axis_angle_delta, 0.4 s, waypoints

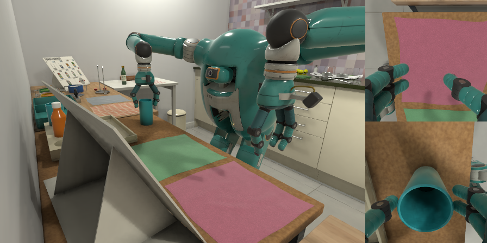R 369 -241 900, 0 0 -100, -99 17 0, 71, tips 0 -46 146, 12 42 147, -12 43 147. L 469 395 939, 0 -1 -100, 98 -20 0, 45, tips 0 31 145, 12 -30 147, -12 -30 147. Base. Camera 905 580 1138, -65 -69 -32, -73 68 1

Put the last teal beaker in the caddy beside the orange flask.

right position: 0.0 0.0 -0.1; rotation: -0.57 -0.35 -0.74 0.1; gripper: 5.8; thumb: 0.0 0.7 0.0; index: 0.0 -0.8 0.0; middle: 0.0 -0.8 0.0
left position: 0.0 0.0 0.0; gripper: 4.5; thumb: 0.0 0.0 0.0; index: 0.0 0.0 0.0; middle: 0.0 0.0 0.0
base: 0.0 0.0 0.0
